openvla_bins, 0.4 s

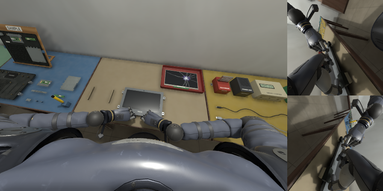R 48 137 621, 9 -12 99, -99 -15 8, 30, tips 16 16 107, 16 78 107, 6 43 74, -10 40 66, -21 39 60. L -104 115 632, 10 -12 99, -99 -15 8, 30, tips 16 -16 107, 16 -78 108, 6 -44 74, -10 -40 66, -21 -39 59. Base. Head 5 62. Camera 648, 0 -47 -88

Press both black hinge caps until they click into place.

129 134 140 128 129 128 80 128 128 128 128 128 128 128 128 128 128 128 128 128 128 128 128 135 139 128 128 128 80 128 128 128 128 128 128 128 128 128 128 128 128 128 128 128 128 128 128 128 128
